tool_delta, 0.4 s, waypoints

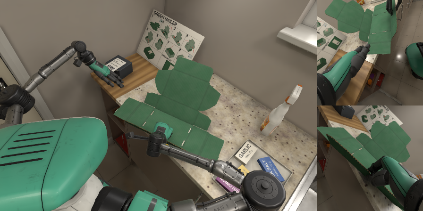R 41 754 460, 5 98 17, 26 -18 95, 0, tips 18 41 124, 23 55 126, 4 51 124, -12 47 121, -28 49 110. L -252 700 715, -13 98 -17, -99 -14 -3, 28, tips 55 -104 74, 27 -143 97, 5 -150 107, -18 -145 97, -40 -123 85. Base. Camera 1708, 4 76 65, 100 -5 0

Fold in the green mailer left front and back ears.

R500501501t502532483i497480491m500494497r500498499l500500500 L474449513501502505501i500500500m500496495r500499499l500500499 B500500500
